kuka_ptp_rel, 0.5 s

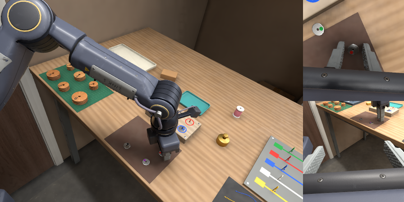R joints -1 37 -4 92 56 81 52, 463 -26 147, -20 94 -26, 98 22 2, 110. L joints 46 38 45 84 125 -63 35, 534 395 19, 16 6 -99, 38 -93 0, 33. Torso joints 386. Camera 471 54 536, 0 73 -69, 99 11 12

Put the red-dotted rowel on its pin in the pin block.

L: PTP_REL {A1 -0.01, A2 0.18, A3 -0.21, A4 0.24, A5 -0.36, A6 0.58, A7 0.30}
L: GRIP(12.8)
